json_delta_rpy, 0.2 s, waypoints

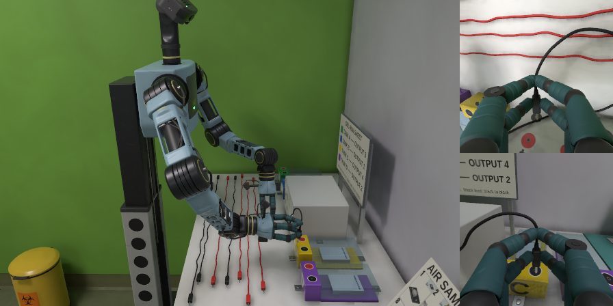R 471 -252 142, 99 9 -9, 10 -99 6, 0, tips 19 -4 131, 19 5 131, -19 11 131, -19 -11 130. L 387 -65 80, 2 -28 -96, 0 96 -28, 0, tips 19 3 130, 19 -6 130, -19 -11 130, -19 11 130. Base. Camera 323 -1250 763, -6 94 -34, 100 5 -2

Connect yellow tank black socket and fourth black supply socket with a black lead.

{"right": {"position": {"x": 16.2, "y": 1.4, "z": -10.0}, "rotation": {"roll": 2.6, "pitch": -3.1, "yaw": -4.5}, "thumb": {"thumb_x": 0.0, "thumb_y": 31.8, "thumb_z": -24.8}, "index": {"index_x": 0.0, "index_y": -44.1, "index_z": -42.0}, "middle": {"middle_x": 0.0, "middle_y": -43.8, "middle_z": -38.3}, "ring": {"ring_x": 0.0, "ring_y": 43.2, "ring_z": -37.6}}, "left": {"position": {"x": 12.9, "y": -5.6, "z": -29.7}, "rotation": {"roll": -0.3, "pitch": -0.7, "yaw": -1.2}, "thumb": {"thumb_x": -0.1, "thumb_y": -30.5, "thumb_z": -23.4}, "index": {"index_x": 0.0, "index_y": 42.7, "index_z": -38.9}, "middle": {"middle_x": 0.0, "middle_y": 42.7, "middle_z": -36.7}, "ring": {"ring_x": 0.0, "ring_y": -43.4, "ring_z": -36.6}}, "base": {"forward": 0.1, "left": 0.0, "turn_left": 0.0}}
